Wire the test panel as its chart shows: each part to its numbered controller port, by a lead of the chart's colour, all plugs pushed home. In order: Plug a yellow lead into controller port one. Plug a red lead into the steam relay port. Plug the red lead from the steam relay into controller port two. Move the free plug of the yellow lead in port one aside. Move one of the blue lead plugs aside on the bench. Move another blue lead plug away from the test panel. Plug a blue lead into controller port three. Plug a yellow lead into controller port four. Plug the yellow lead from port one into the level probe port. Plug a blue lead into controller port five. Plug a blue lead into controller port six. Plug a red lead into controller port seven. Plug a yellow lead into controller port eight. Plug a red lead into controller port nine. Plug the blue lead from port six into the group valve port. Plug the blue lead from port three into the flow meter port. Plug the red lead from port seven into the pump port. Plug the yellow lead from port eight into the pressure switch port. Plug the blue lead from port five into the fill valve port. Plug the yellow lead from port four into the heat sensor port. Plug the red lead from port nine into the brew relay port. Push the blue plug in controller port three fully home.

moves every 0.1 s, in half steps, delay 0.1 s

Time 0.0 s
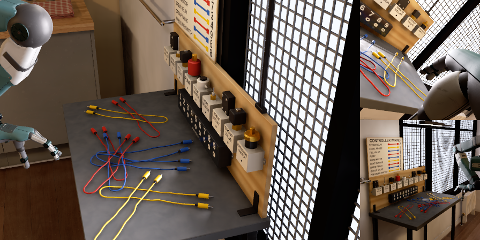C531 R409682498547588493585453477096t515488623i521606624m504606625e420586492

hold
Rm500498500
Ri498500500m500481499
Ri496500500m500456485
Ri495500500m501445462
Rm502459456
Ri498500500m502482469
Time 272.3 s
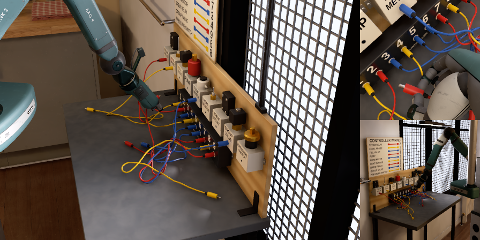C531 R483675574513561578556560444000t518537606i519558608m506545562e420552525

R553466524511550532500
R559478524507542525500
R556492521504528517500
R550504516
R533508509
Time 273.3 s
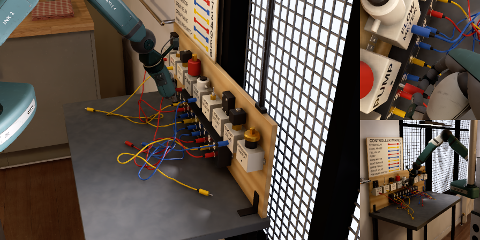C531 R500670581527560575519573435000t519537606i519558608m506545562e424557527

hold
hold
hold
R505498503497498505500
R509496505492498509500
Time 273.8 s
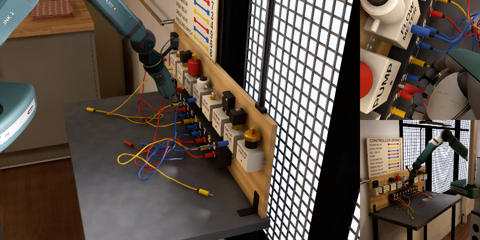C531 R500671581527560575519573435000t519537606i519558608m506545562e424557527

R512498505494498508500
R511500504
R510500502
R510498502
R508500501
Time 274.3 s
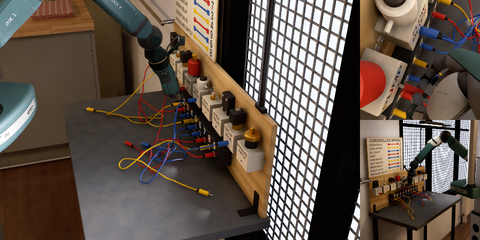C531 R503670582523564573516572432000t519537606i519558608m506545562e426559528

R508500501
R510498502500502503500t502510494i501490494m500500501
R511498504499504506500t502512493i501488493
R512498505499506506500t503514492i502487492
R515498506499506506500t503516490i503486491
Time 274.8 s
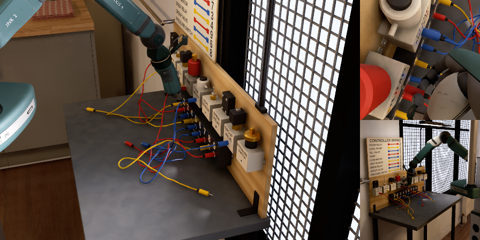C531 R504670582523565572513571431000t517537606i518558607m506545562e427560529

R515498506t504518489i504484490
R518500506i504483489
R519500508500500500500t505518489
R519502508
R515500506
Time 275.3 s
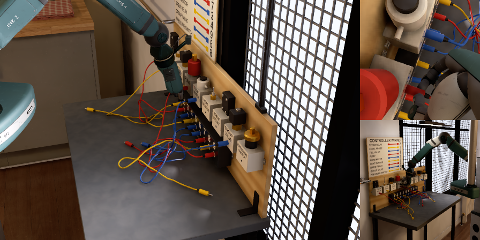C531 R506670583523566571510571431000t517537605i518558607m506545562e428561529

hold
R508500504502496496500t504518490
R503500500502494493500
R501500502
hold
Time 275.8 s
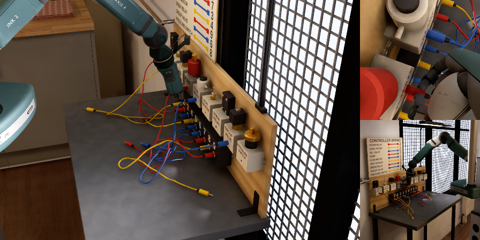C531 R506670583523565573514572432000t517537606i518558608m506545562e428561529

hold
R500500500t502510495i502491495
Rt500499500i500499500
R500500500t500498500i500502500
R499498498t500496501i500504500
R490486488t500494501i499506500m500499503
